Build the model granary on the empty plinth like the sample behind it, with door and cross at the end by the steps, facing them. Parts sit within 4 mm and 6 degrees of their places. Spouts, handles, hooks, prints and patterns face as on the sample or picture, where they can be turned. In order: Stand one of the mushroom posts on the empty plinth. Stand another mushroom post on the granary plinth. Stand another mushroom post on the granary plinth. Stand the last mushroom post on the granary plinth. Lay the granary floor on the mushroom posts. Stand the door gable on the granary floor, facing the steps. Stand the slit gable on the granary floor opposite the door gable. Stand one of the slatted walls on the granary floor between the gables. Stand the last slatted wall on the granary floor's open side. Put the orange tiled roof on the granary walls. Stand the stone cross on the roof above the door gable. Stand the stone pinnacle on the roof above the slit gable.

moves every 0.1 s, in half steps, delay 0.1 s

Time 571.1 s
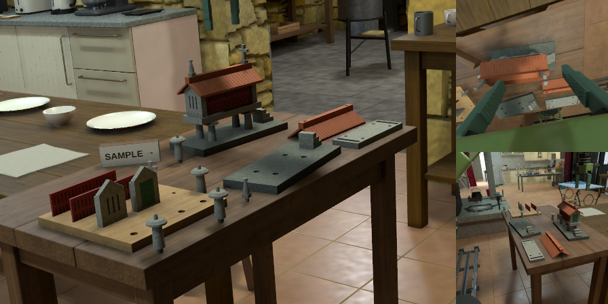C516 R490566787500600500564500577104e573459719

hold
B500499503
B500495512
B500490524
B500485536
B499481546
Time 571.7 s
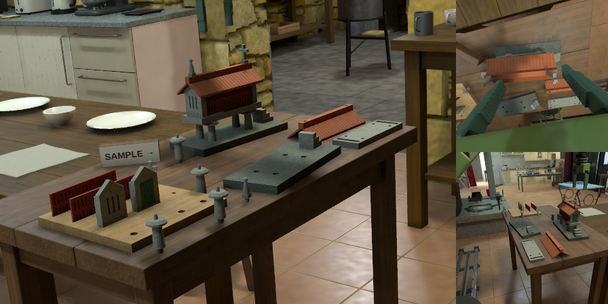C516 R482566777500600500559500581104e569459714

B498477555
B498474563
B496471569
B493470574
B492469577
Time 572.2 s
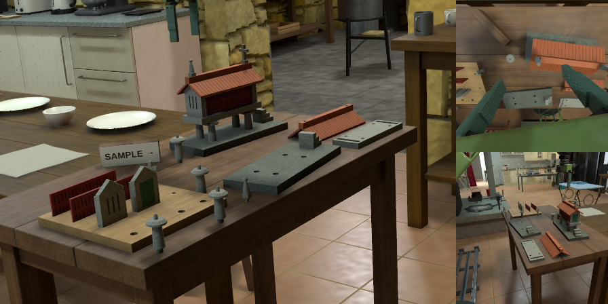C516 R464566741500600500540500592104e563459700

B490469577
B488470575
B488472572
B487475567
B487479561
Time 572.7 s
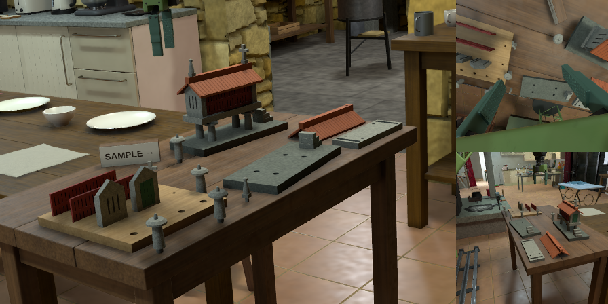C516 R457566686500600500513500599104e563459675

B488482553
B489486543
B492490532
B495494520
B498498508
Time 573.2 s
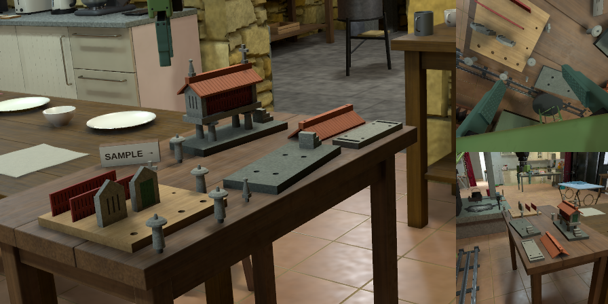C516 R462566652500600500496500600104e568459658

hold
hold
hold
hold
hold
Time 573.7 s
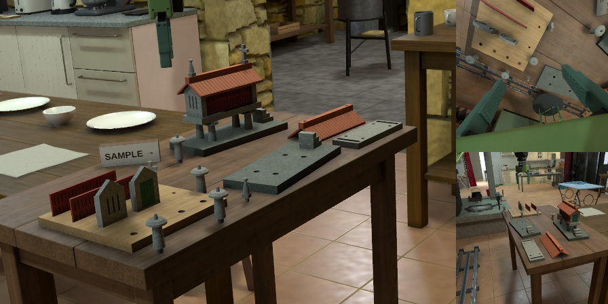C516 R462566651500600500495500600104e569459656

R499506490500500500460
R498516479500500500460
R496532459500500497460
R496544443500502497468
R494554427500502497500
R494558421499502496500
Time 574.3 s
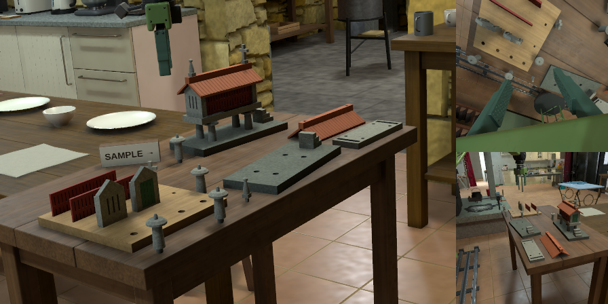C516 R461574641502600500496500600064e565464649

R493562417500502494500
R494562419500500494500
R493562417499500496500
R493562420499502496500
R494560419499502496500
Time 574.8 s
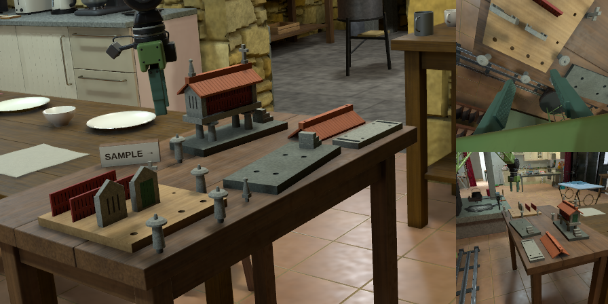C516 R459590618506600500497500600063e556477636

R494562419
R493562417500502497500
R494560419500502494500
R494562419
R494562419499500496500
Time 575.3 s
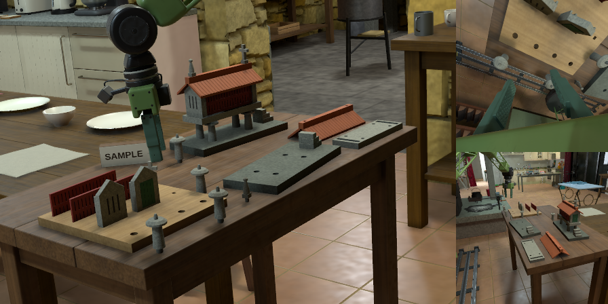C516 R458607596511599500499500600063e549493621

R495554423499502496500
R493550436500502497500
R497534456
R498522473499500498500
R500510487
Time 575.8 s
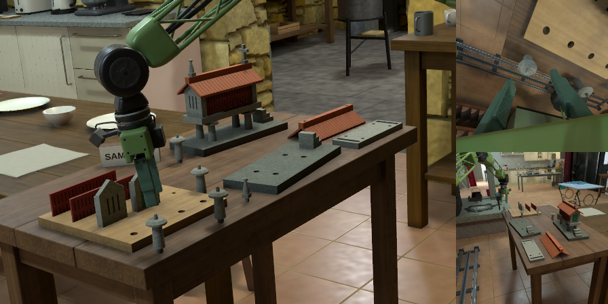C516 R457619580513599501500499600063e546504612

hold
hold
hold
R500512503
R501524504
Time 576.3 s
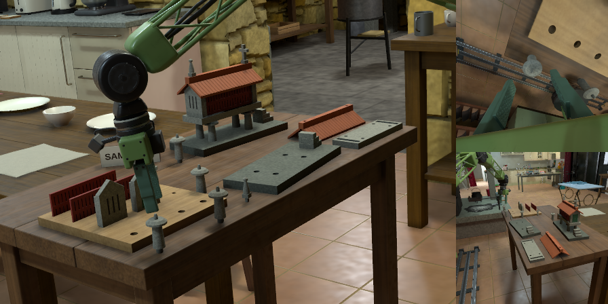C516 R456621578514599500500500600063e545506612

R503544503
R501552502
R500546500
R500528500
R500510500
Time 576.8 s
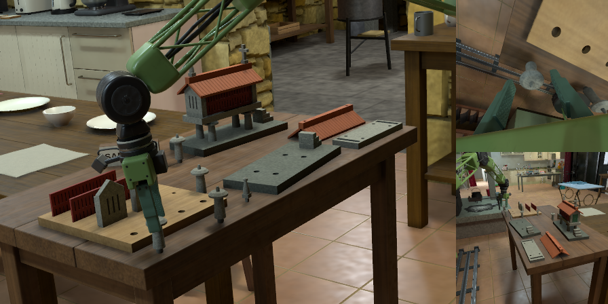C516 R457631579514599500500500600063e543511611

R500504500
hold
hold
R500500500500500500460
R500500500500500500460
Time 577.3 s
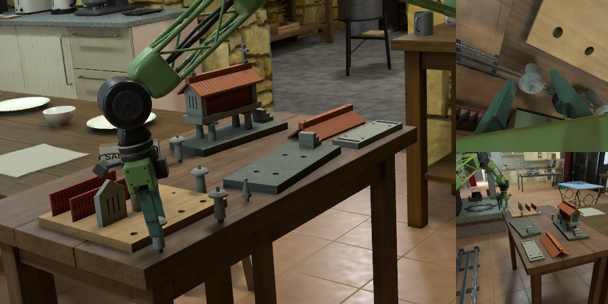C516 R457633579514599500500500600062e543512611

R500500500500500500460
R500500500500500500460
R500500500500500500490
R500500500500500500490
R500500500500500500490
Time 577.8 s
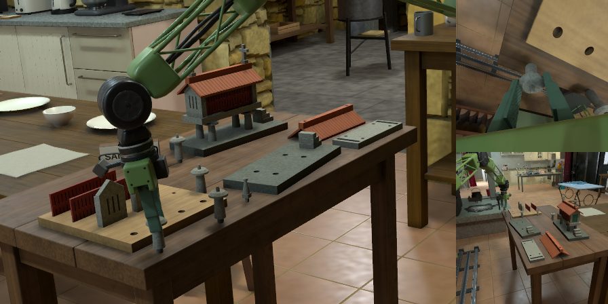C516 R457633579514599500500500600038e543512611

hold
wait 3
R500488500
R500472500
R504448505
R510430515
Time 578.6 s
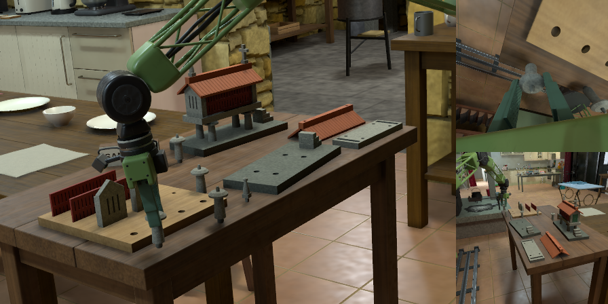C516 R457627579514599500500500600038e544508612

R523420533
R534424553
R545440569
R554458580
R558476584
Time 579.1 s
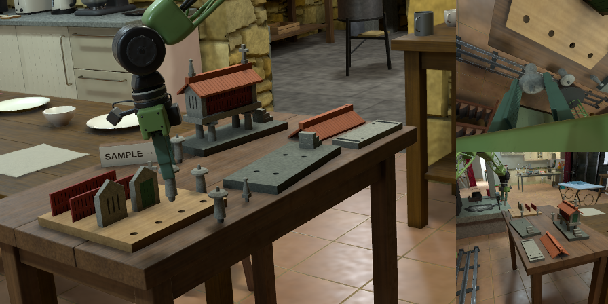C516 R466611592514599500500500600038e551491619

R559486586
R558496587
R558500587
R559500589
R559502589
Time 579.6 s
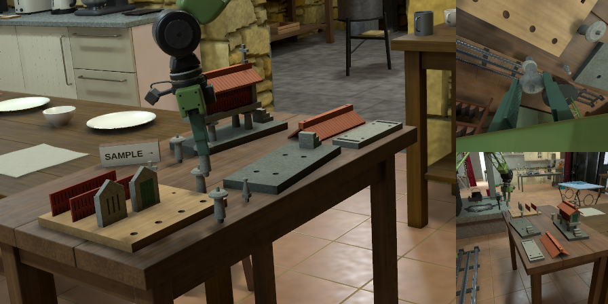C516 R483608618514599500500500600038e561471636

R559502589
R558502587
R559500586
R559502586
R559502589
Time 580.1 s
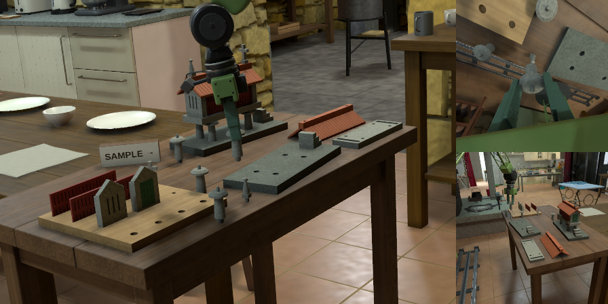C516 R498609640514599500500500600038e567463647

R559502589
R559502589
R558502587
R558502587
R559504586
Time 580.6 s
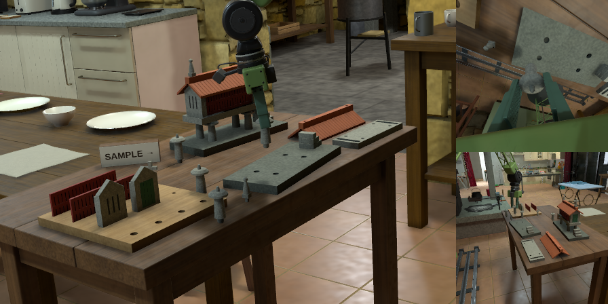C516 R514610664514599499500501600038e573455662

R558508587
R558510587
R556522586
R554534580
R544548565
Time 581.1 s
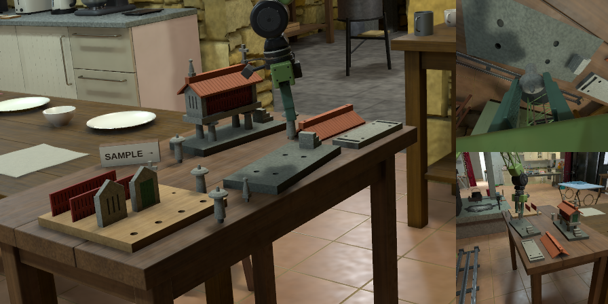C516 R530614688514599499500501600038e578451678

R531556547
R515550524
R506534508
R500516500
R500504500
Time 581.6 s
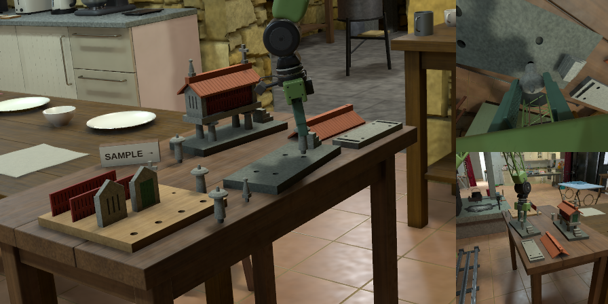C516 R535626696514599500500500600038e573457687

hold
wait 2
R499502498
R499506498502500499500
R500508500
R500510500
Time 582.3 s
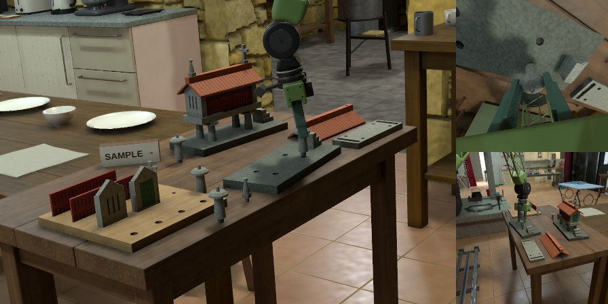C516 R535627696515599500500500600038e572458687

R500510500
R500512500
R500510500
R500510500
hold
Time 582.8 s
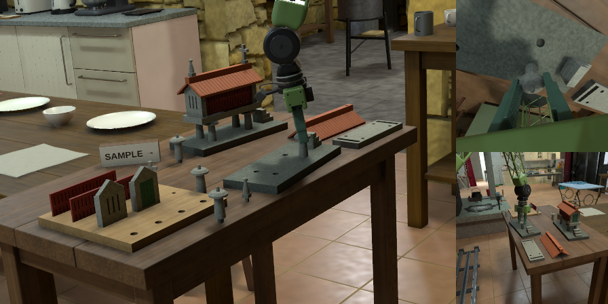C516 R535630696515599500500500600038e570461687

hold
R500500500500500500512
hold
hold
hold
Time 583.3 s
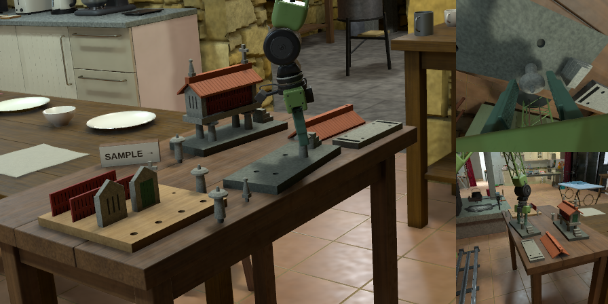C516 R535630696515599500500500600050e570461687

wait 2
R500488500500500500513
R500472500
R498456501
R493448504
R468454511
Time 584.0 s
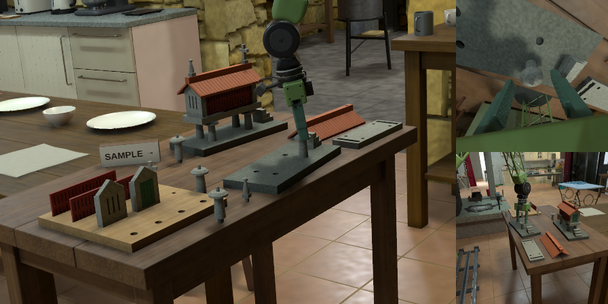C516 R535625696515599500500500600063e573457686

R439468520
R412486529500500500500
R402492533
R396498532
R395504534
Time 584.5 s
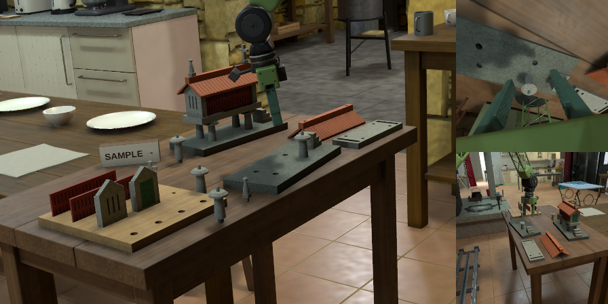C516 R518617702515599500500500600063e572459688

R395506534
R396506535
R396506535
R396506535500500503500
R396506535
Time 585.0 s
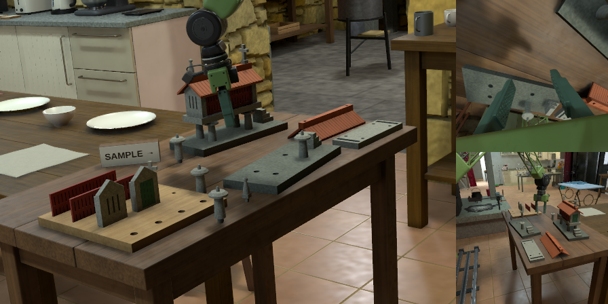C516 R489618711515599500500500600063e560474693

R396506535
R402508533
R415508530
R439504520
R461504512
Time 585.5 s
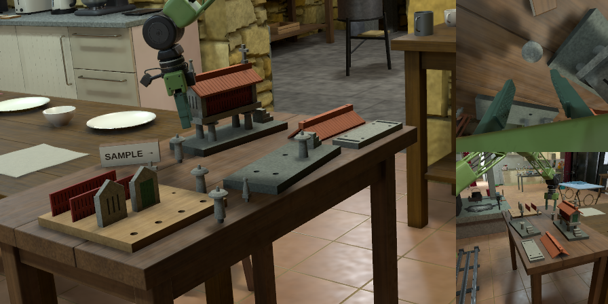C516 R462619720514599500500500600063e547493697

R481500505
hold
hold
hold
R500514500
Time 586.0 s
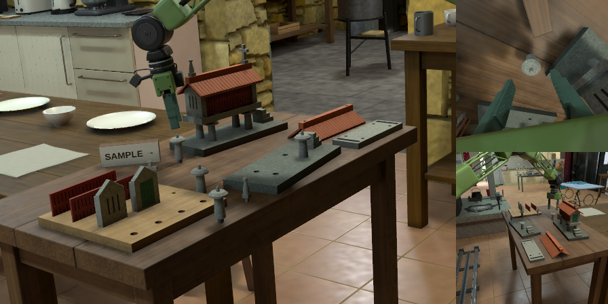C516 R457620722514599500500500600063e545498698

R500528500
R500548500
R500556500
R500548500
R500532500
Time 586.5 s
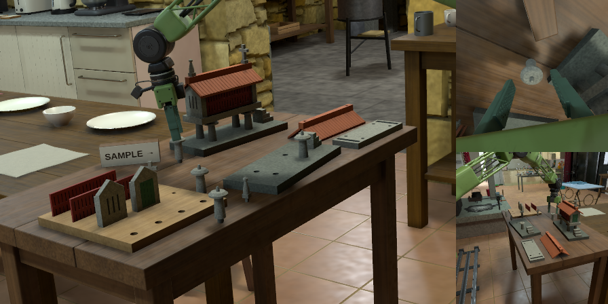C516 R457629722514599500500500600063e543503699

R500514500
hold
hold
hold
hold
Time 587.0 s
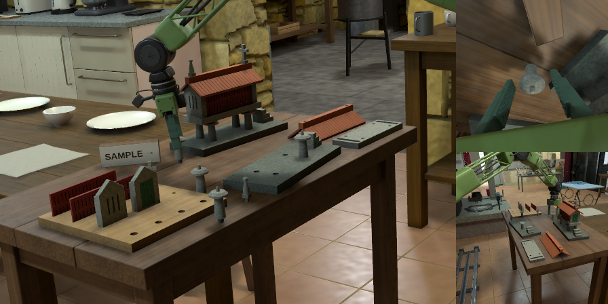C516 R457633722514599500500500600063e541506699

R500498500500500500460
R500500500500500500460
R500500500500500500460
R500500500500500500460
R500500500500500500490
R500500500500500500490
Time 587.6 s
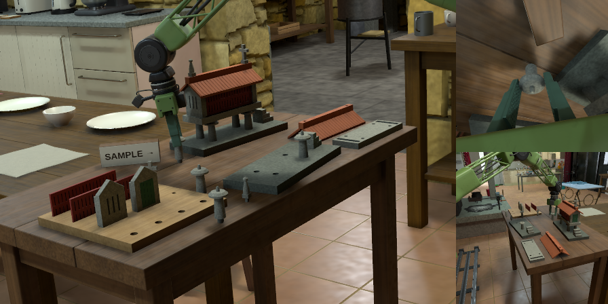C516 R457633722514599500500500600039e541506699

R500500500500500500490
hold
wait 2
R502488499
R506476498
R526466494
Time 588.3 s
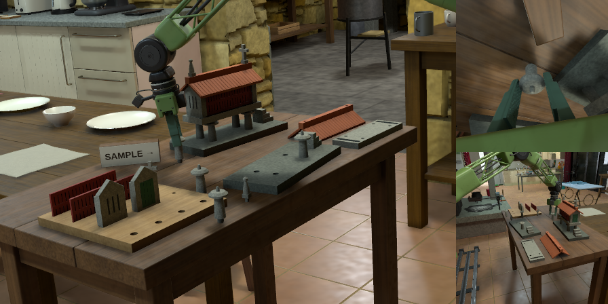C516 R457632722514599500500500600039e542505699

R549466487
R574468479
R589474475
R595480473
R597484473
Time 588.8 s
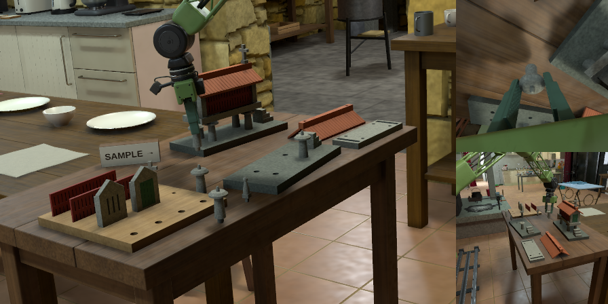C516 R472624718513599500500500600039e551488697

R597488473
R597488473
R597490473
R597494473
R597498473
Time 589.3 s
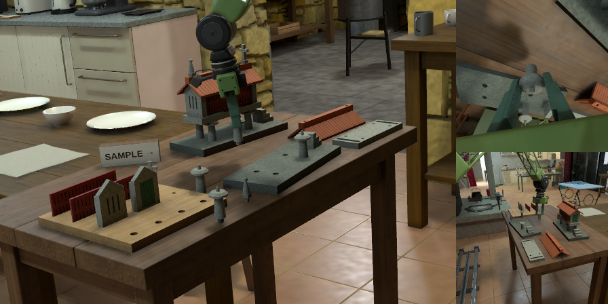C516 R499621710513599500500500600039e563470693

R596502474
R584510476
R567520480
R539524488
R516522497
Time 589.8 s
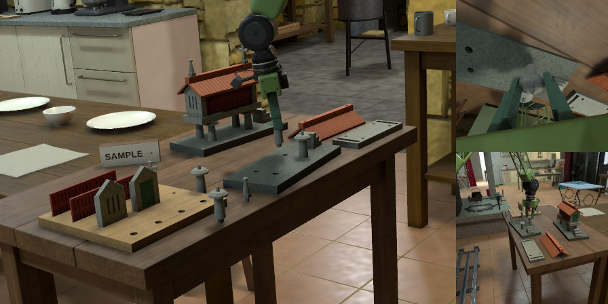C516 R522623704513599500500500600039e571460690

R503514500
hold
hold
hold
hold
R500502500
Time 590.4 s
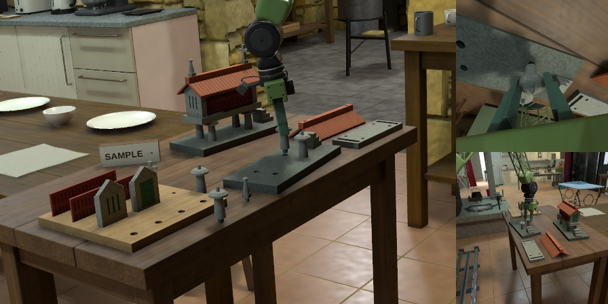C516 R524626703514599500500500600039e570462691

R500506500
R500508500
R500508500
R500508500
R500508500
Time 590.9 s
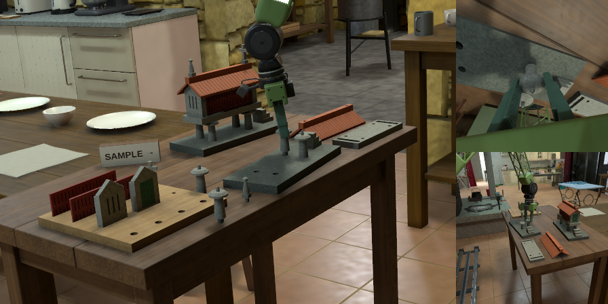C516 R524628703514599500500500600039e569463691

R500508500
R500508500
R500508500
R500508500
hold
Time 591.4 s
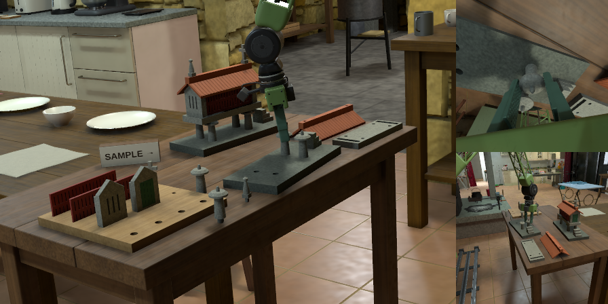C516 R524630703514599500500500600039e567464691

hold
R500502500500500500511
hold
hold
hold
hold
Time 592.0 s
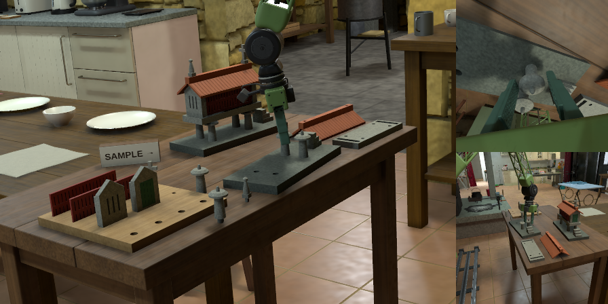C516 R524631703514599500500500600050e567465691

hold
R500488500500500500513
R500474500
R500458500
R496452498
R483456483
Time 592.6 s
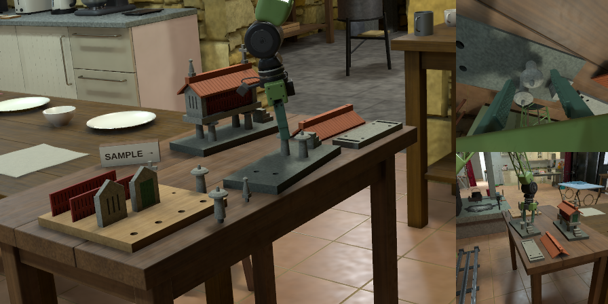C516 R524624703514599500500500600063e571460690

R466466466500500503500
R448480447500500506500
R437488435500500506500
R429496429500500506500
R428500427500500506500
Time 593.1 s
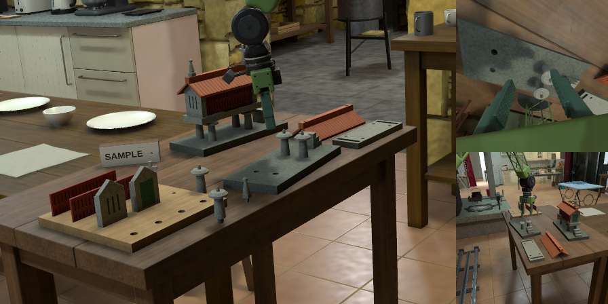C516 R512617690510599500500500600063e570460679

R428502427500500506500
R428504427500500506500
R428506427500500506500
R428508427501500507500
R428506427501500507500
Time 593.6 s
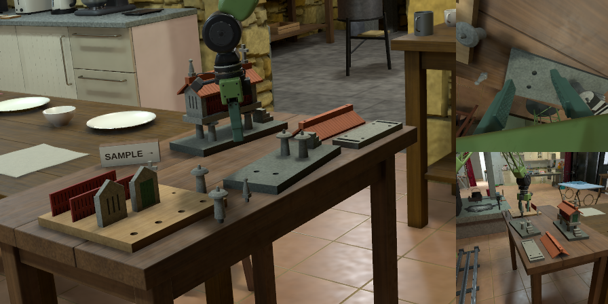C516 R494618672506600500500500600063e563465669

R429506429500498506500
R435506435500498506500
R444504443500500506500
R461502460
R475502477498500504500
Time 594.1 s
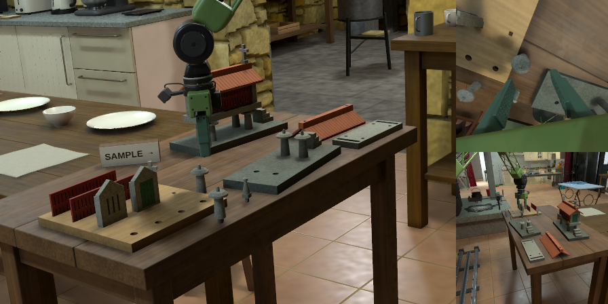C516 R476620654501600501500499600063e556474657

R488500489
R497500497
hold
hold
R500512500
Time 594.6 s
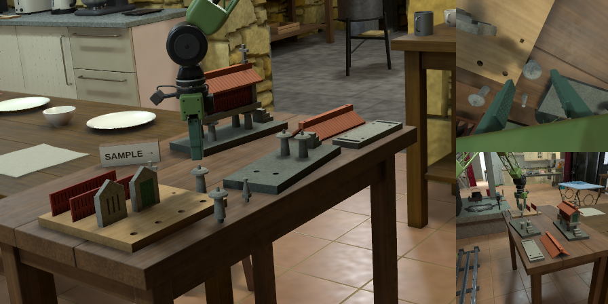C516 R473620651500600500500500600063e555475655

R500528500
R500548500
R500558500
R500548500
R500532500
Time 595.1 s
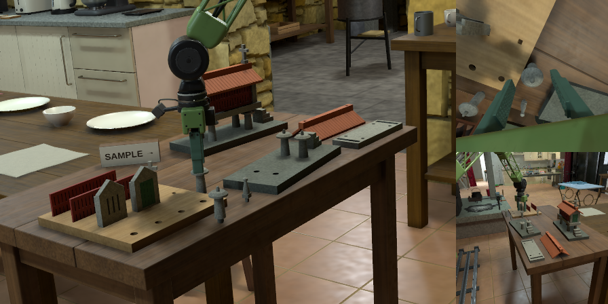C516 R473629651500600500500500600063e552481655

R501512502
hold
R500500500
hold
hold
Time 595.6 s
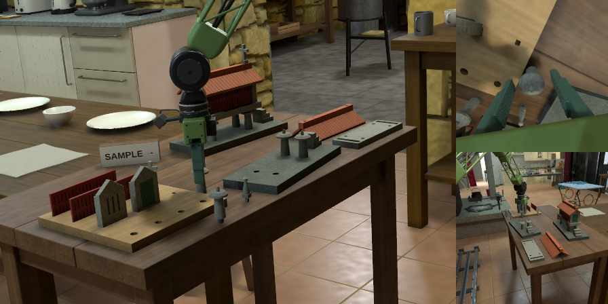C516 R473633651500600500500500600063e550483655

hold
R500500500502500499460
R500500500502500499460
R500500500500500500460
R500500500498500501460
R500500500500500500460
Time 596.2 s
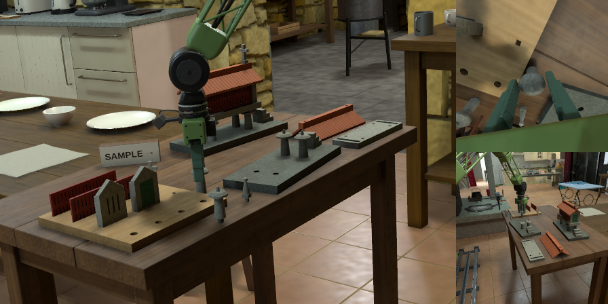C516 R473633651500600500499500600040e550483655

hold
hold
hold
hold
hold
R500490500
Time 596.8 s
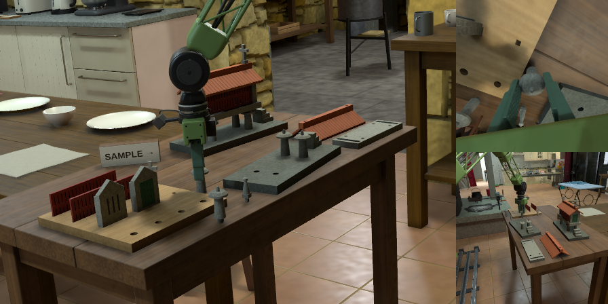C516 R473633651500600500499500600039e550483655

R504478502
R522464508
R543458516
R566462526
R582472533
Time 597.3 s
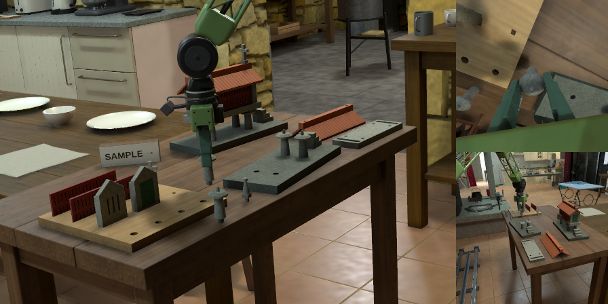C516 R480625653500600500500500600039e554476656

R591478533
R592484535
R593490536
R591496536
R580508530
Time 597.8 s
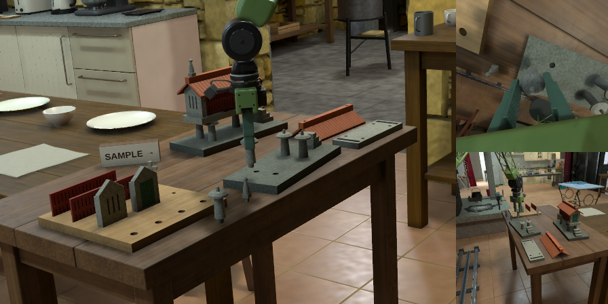C516 R505621663499600500499500600039e566462662

R562520524
R534526513
R512522505
R503514500
R500506500
